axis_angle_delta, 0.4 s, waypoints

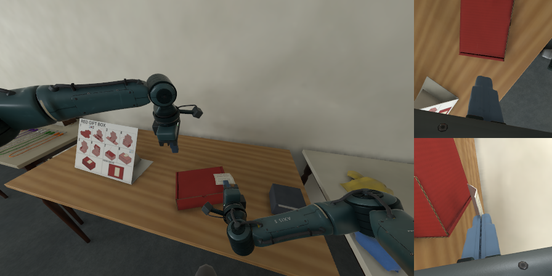R 489 -77 937, 97 5 -23, 22 2 97, 0. L 503 106 1101, 21 0 -98, -98 -4 -21, 0. Base. Camera 119 -1 1384, 85 0 -53, -1 -100 0

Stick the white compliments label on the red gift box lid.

right position: 3.7 9.0 -0.1; rotation: -0.01 -0.02 1.00 6.7
left position: 0.0 0.0 0.0
base: 0.0 0.0 0.0
